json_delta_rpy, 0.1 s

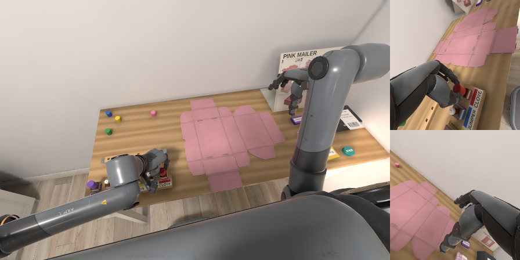R 435 -382 321, 0 0 -100, 100 0 0, 96, tips 17 -13 122, 29 106 123, 6 107 125, -18 107 121. L 366 67 95, -6 4 -100, -76 64 7, 10, tips 17 -28 123, 25 -63 125, 6 -45 64, -14 -43 56. Base. Camera 119 -15 711, 54 -12 -83, -21 -98 0

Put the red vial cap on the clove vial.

{"left": {"position": {"x": -0.7, "y": -1.2, "z": 0.2}, "rotation": {"roll": 0.1, "pitch": 0.0, "yaw": -10.5}, "grip": 0.00}}
